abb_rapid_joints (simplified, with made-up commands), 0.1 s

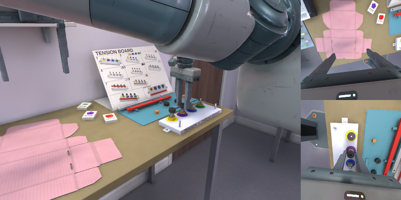R joints 89 24 -99 125 -97 83 -167, 443 -47 63, 0 0 -100, 100 -1 0, 36. L joints 137 74 -122 113 106 -98 36, 471 474 271, 0 0 -100, 0 -100 0, 128. Torso joints 671. Base. Camera -106 539 380, 75 -56 -35, -60 -80 0
T_ROB_R: MoveAbsJ [88.6,23.6,-98.9,125.0,-97.0,83.0,-167.3], v10, fine, tool0;
T_ROB_R: g_MoveTo 35.6;
T_ROB_L: MoveAbsJ [137.2,74.1,-122.3,112.9,106.1,-97.8,36.4], v10, fine, tool0;
T_ROB_L: g_MoveTo 128.0;
Set_torso [671.5];
Set_base [0.0,0.0,0.0];

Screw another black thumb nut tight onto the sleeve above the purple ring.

T_ROB_R: MoveAbsJ [88.5,23.6,-99.0,124.9,-96.9,83.0,-167.5], v10, fine, tool0;
T_ROB_R: g_MoveTo 0.0;
